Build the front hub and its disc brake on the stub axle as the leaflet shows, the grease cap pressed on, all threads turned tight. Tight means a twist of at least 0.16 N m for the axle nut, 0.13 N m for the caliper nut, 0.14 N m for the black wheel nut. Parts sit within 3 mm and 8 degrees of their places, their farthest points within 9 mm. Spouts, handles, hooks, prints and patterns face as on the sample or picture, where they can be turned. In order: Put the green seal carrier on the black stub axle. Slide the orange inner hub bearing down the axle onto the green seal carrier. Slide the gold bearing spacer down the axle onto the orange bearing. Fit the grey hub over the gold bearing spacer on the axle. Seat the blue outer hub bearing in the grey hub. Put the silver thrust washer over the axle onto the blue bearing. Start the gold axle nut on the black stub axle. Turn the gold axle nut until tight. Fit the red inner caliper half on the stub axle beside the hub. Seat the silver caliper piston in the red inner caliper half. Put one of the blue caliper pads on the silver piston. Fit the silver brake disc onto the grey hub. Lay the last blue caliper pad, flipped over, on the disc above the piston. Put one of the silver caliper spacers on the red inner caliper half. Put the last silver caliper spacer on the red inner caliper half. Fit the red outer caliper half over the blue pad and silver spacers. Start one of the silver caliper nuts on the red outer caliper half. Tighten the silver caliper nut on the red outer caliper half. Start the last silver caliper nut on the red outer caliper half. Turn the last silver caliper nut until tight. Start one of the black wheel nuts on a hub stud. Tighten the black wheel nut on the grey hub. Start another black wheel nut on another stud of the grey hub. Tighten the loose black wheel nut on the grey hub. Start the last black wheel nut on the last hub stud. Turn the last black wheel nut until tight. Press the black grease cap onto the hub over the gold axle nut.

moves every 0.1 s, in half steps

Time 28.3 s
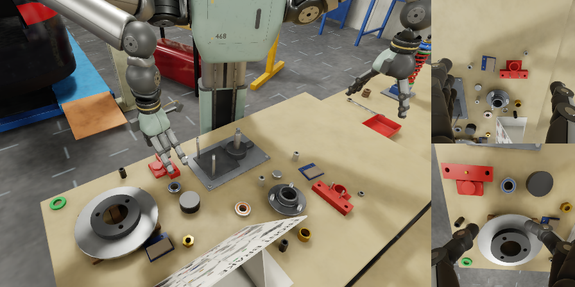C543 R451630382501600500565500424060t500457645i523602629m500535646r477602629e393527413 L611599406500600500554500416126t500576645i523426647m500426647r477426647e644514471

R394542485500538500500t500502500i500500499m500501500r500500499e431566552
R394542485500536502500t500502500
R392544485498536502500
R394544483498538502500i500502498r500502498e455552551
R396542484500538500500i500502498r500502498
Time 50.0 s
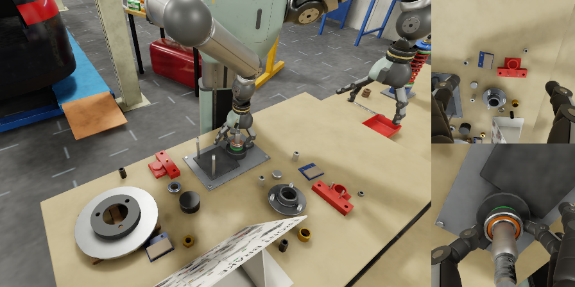C543 R517662430499600500404499527048t500467644i523579645m500533647r477579645e479542389 L607605401500600500559500419115t500568645i523398629m500435647r477398629e641513465

Rt500499500m500499500 L449558439498480500500t500491500m500510500e474514411
Rm500500499 L442564431498478500500t500492500m500511500e468526399
Rt500495500i500502499m500504500r500502499 L438568427498478500500t500494500m500511500e466540397
Rt500491501i500512493m500508500r500512493 L438570427498476500500t500494500m500511500e460546401
Ri500517490r500517490 L438570427498476500500t500493499m500511500
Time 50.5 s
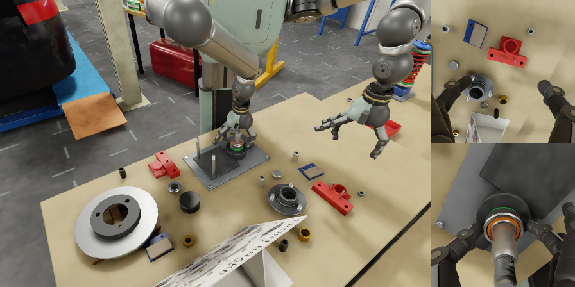C543 R517662429499600500404499527058t500462644i523586642m500537646r477586642e479542389 L592623382500600501575500434088t500557646i523398629m500451647r477398629e632520439

R498496502t500495501i500516489m500504500r500516489 L440568429498476500500t500493499m500511500e450554411
R496486502t500499500i500511492m500501500r500511492 L440568427498476500500t500492499m500511500e450566417
R496470502 L440570427498476500500t500492500m500512500e438560421
R490446494500504500500i500507494r500507494 L438570427498476500500t500491500m500505500
R480426484500512500500i500504496r500504496 L438568429498476500500t500491500m500505500
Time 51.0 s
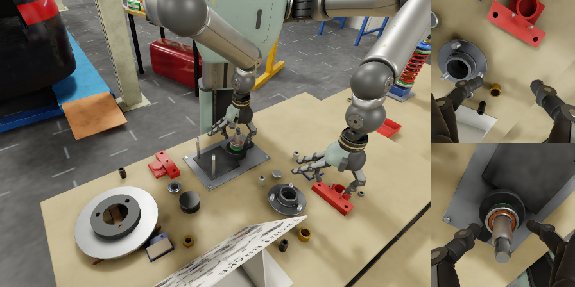C543 R516654428499600500404499530063t500459645i523601631m500540646r477601631e477537389 L576642361500600501588500453063t500546645i523398629m500465647r477398629e615535417

R457422467500526500500i500503497r500503497 L440568429498476500500t500491500m500503500
R435430450500540500500 L440566429496478500500t500491500
R420452434500552500500e368456501 L446560435496480500500t500498500
R412470428500558500500e360474507 L455550445498482500500t500490498i500501501m500518495r500501501
R404480432500558500500e358488515 L469534463498488500500t500499500i500500499m500501500r500500499
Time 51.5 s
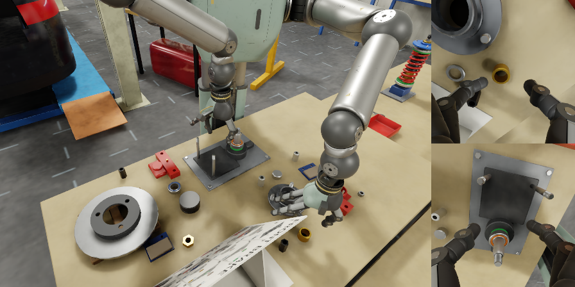C543 R497640412500600500426500567063t500459645i523603629m500540646r477603629e446523389 L563659344500600501595500470042t500536645i523398630m500476645r477398630e593551404

R401482438500558500500e361492527 L481520478498492500500t500496500
R399482448500560500500e353516536 L492508492
R395482456498560500500e347544546
R387482461498562502500e353548560 Lt500498500i500498498r500498498
R387482465500560502500 L500496502t500499500
